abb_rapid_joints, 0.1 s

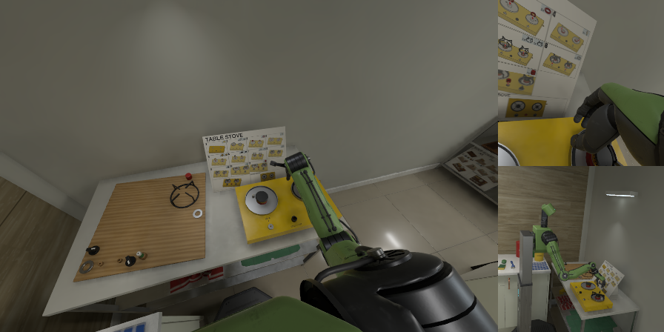R joints 14 24 98 -84 41, 538 -361 995, 0 0 -100, 75 -66 0, 20, tips 15 29 125, 24 64 126, 6 64 125, -10 40 66. Torso joints 861. Base. Head -18 48. Camera 125 -25 1614, 64 -21 -74, -31 -95 0
MoveAbsJ [14.1,24.1,98.3,-83.8,41.2], vmax, fine, tool0;
g_MoveTo 19.8;
Set_thumb [15.1,29.4,124.6];
Set_index [24.1,64.4,125.7];
Set_middle [6.4,64.1,125.1];
Set_ring [-9.9,40.3,65.8];
Set_torso [860.7];
Set_base [0.0,0.0,0.0];
Set_head [-18.1,48.0];

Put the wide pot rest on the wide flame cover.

MoveAbsJ [14.1,23.9,98.2,-83.8,41.1], vmax, fine, tool0;
g_MoveTo 19.7;
Set_thumb [15.2,29.4,124.5];
Set_index [24.1,64.0,125.7];
Set_middle [5.9,63.5,125.1];
Set_ring [-9.9,40.1,65.6];
Set_base [0.0,0.0,6.3];
